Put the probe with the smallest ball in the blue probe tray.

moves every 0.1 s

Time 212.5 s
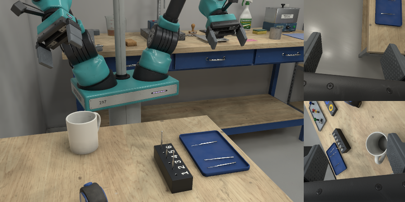C523 R445547419525561425418555517094 L567554482519560422402507481094

R500500500500500500494
R507500497501501501500
R517501492502502504491
R529504488502503506500
R538507484503504507494
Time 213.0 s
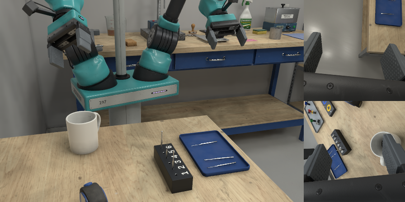C523 R454549415519565426416549522077 L567554482519560422402507481094

R542510482504504508500
R541512482504504508494
R542514483504504508500
R541516484504504508493
R540517484503503508500
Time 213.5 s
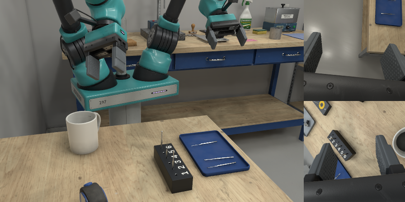C523 R476556406503572431411534532062 L567554482519560423402507481094

R541519483503503507494
R540520483504504507500
R539522484505504508494
R538523485505504508500
R537525484505504508494
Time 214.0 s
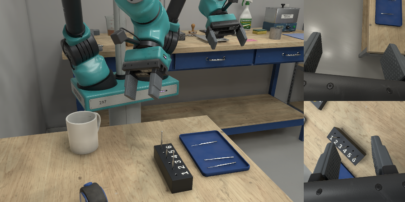C523 R497568397487578438410518541046 L567554482519560423402507481094

R536527484505505508500
R533529484506505509494
R526527487506505509500
R517519491504504506500
R509510495502502503500
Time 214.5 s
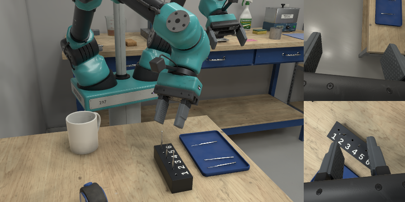C523 R511580390472581448413502549038 L567554482519560423402507481094

R503505498
hold
hold
R500501500500500500479
R498505500
R496511500
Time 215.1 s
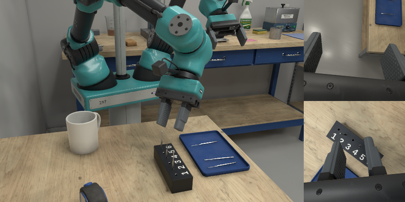C523 R511582390471581449413500549028 L567554482519560422402507481094

R495517499
R496521498
R496523496
R497523496
R498519497
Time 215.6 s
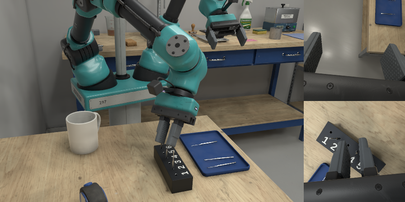C523 R509592388471581448413500549017 L567554482519560422402507481094

R499514498
R499508498
R500505498
R500502499
hold
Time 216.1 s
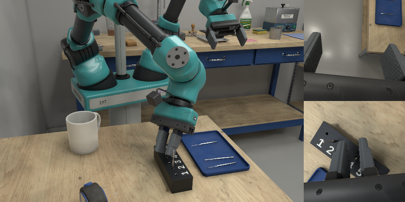C523 R509598387471581448413500549017 L567554482519560422402507481094

R500500500500500500483
R500500500
hold
hold
hold
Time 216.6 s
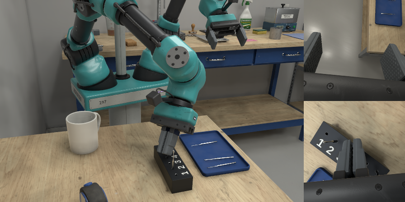C523 R509598387471581448413500549002 L567554482519560422402507481094

hold
hold
R500494500
R500488500
R500480500
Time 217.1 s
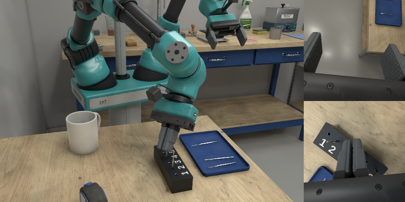C523 R509595387471581448413500549002 L567554482519560422402507481094

R501476501
R509478507501503500500
R519485514503505499500
R529492520503506498500
R534498525503507498500
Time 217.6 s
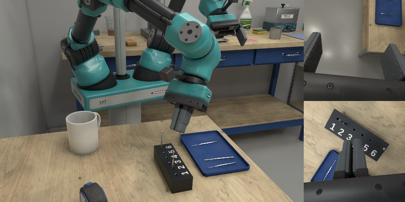C523 R518586394469583454417500556002 L567554482519560422402507481094

R536503526503506498500
R537505527503506498500
R537508526503507498500
R535510525504507497500
R534513525504508497500
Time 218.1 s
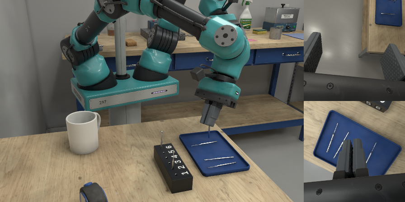C523 R538590408468587463425500566002 L567554482519560423402507481094

R530515523504508497500
R523516517504508496500
R512514509503507496500
R505508504
R501503501
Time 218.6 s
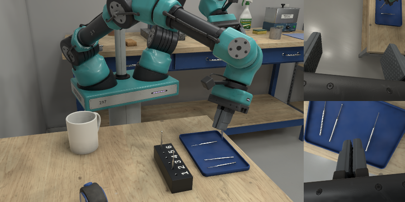C523 R547596414468590471433500574002 L567554482519560422402507481094

R500500500500500500500
hold
R500501500500500500506
R500504500
R499507500
R499508499
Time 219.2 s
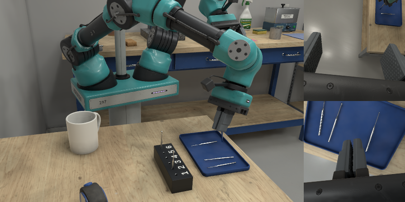C523 R547598415468590471433500574003 L567554482519560422402507481094

R498507497
R495505495
R492504493
R490506491
R489508490
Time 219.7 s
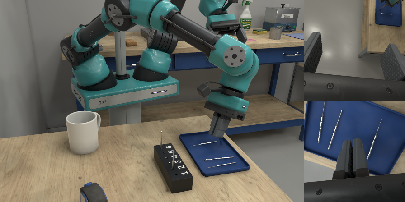C523 R544600412469591471433500574003 L567554482519560422402507481094

R490509491
R491510492
R493512493
R494513494
R496511497
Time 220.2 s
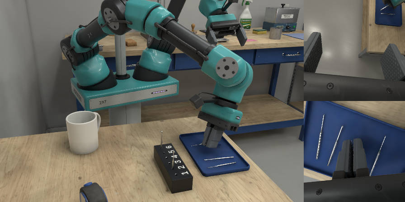C523 R539606408469590471433500574003 L567554482519560422402507481094

R498509498
R499506499
hold
hold
R500500500500500500510
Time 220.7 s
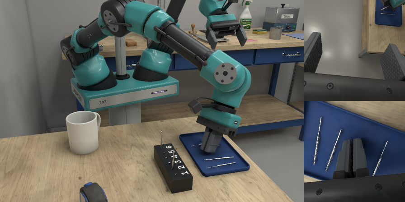C523 R539609407469590471433500574003 L567554482519560422402507481094

R500500500500500500508
hold
hold
R500499500
R499492500500500501500
R498483501499500502529
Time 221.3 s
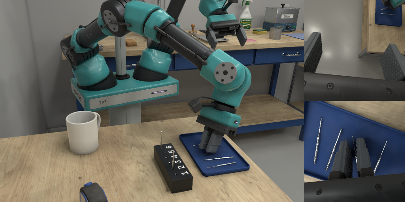C523 R539608407468590471433500574011 L567554482519560422402507481094

R496473504497500503500
R493466507496500504500
R491463510495500505500
R488466512495500506500
R489471513495500505500
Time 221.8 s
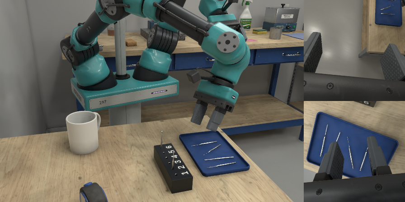C523 R534590411461585464433500574040 L567554482519560422402507481094

R491479511496500504500
R495489505498501503500
hold
hold
hold
